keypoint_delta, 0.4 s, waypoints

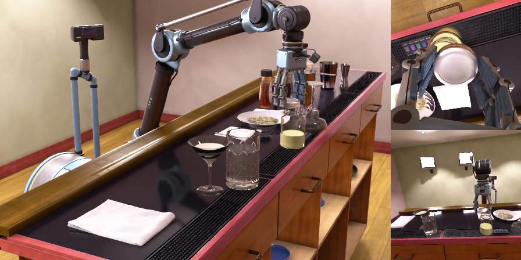R 295 418 1726, -1 100 0, -83 -1 -56, 67. Camera 576, 0 29 96, 100 1 0

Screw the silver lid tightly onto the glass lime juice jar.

R515502510488500499513501505
